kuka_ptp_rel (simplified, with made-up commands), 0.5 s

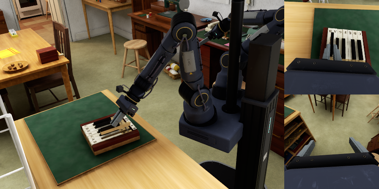R joints 13 -44 -14 137 13 37 119, 297 -308 247, 80 14 -59, 24 -97 9, 110. L joints 62 -4 27 138 69 -34 125, 293 493 110, 30 66 -69, 91 -41 0, 9. Torso joints 461. Base. Camera -545 1221 844, 59 -65 -48, -77 -63 -9

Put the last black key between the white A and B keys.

L: PTP_REL {A1 -0.05, A2 1.44, A3 -0.17, A4 0.28, A5 -2.39, A6 -0.98, A7 2.26}
L: GRIP(0.0)
